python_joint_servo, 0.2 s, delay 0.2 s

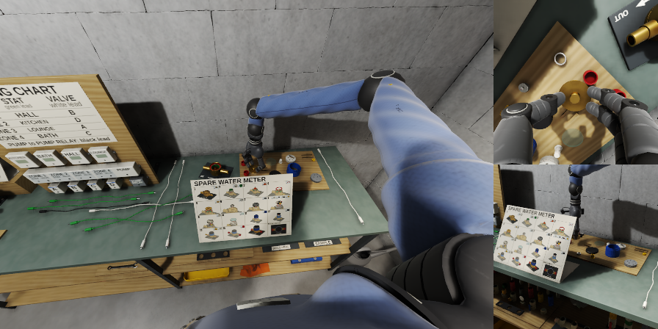R joints 88 39 -109 93 -70 -3 118, 792 -260 81, 0 0 -100, 90 44 0, 37, tips 0 -30 176, 15 30 178, -15 30 178. Torso joints 828. Base. Head -16 46. Camera 135 -31 824, 66 -19 -72, -28 -96 0
arm.servo_j([1.544, 0.683, -1.900, 1.626, -1.225, -0.047, 2.054])
arm.gripper.move(0.037)
arm.move_thumb(0.000, -0.030, 0.176)
arm.move_index(0.015, 0.030, 0.178)
arm.move_middle(-0.015, 0.030, 0.178)
torso.move(0.828)
base.move(0.000, 0.000, 0.000)
head.move(-0.279, 0.803)

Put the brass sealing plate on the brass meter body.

arm.servo_j([1.559, 0.534, -1.879, 1.536, -1.256, -0.007, 2.117])
arm.gripper.move(0.022)
arm.move_thumb(0.000, -0.020, 0.173)
arm.move_index(0.015, 0.022, 0.176)
arm.move_middle(-0.015, 0.023, 0.176)
base.move(0.000, 0.000, -0.001)
head.move(-0.277, 0.803)
